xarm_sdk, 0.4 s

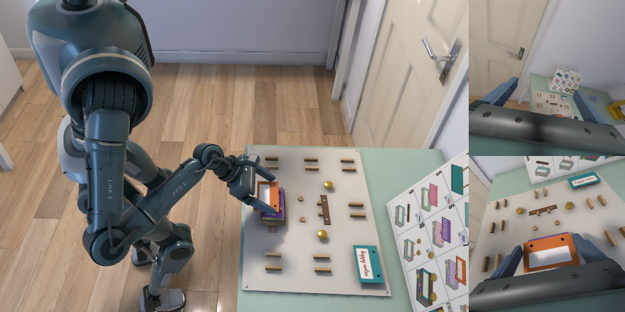R 380 -321 68, 70 -26 -66, -36 -93 -1, 99. L 436 99 562, 72 -60 -36, -54 -80 26, 110. Base. Camera 105 -922 915, 19 66 -73, 95 -30 -1
right.set_servo_cartesian([380.0, -320.9, 67.9, -179.5, -48.7, -21.3])
right.set_gripper_position(767)
left.set_servo_cartesian([435.9, 99.0, 561.9, 143.3, -63.7, -0.2])
left.set_gripper_position(850)
base.move(0.0, 0.0, 0.0)

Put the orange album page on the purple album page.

right.set_servo_cartesian([393.7, -326.5, 65.4, -179.5, -48.8, -21.3])
right.set_gripper_position(737)
left.set_servo_cartesian([436.0, 99.1, 561.8, 143.3, -63.7, -0.2])
base.move(-0.1, 0.1, 0.0)
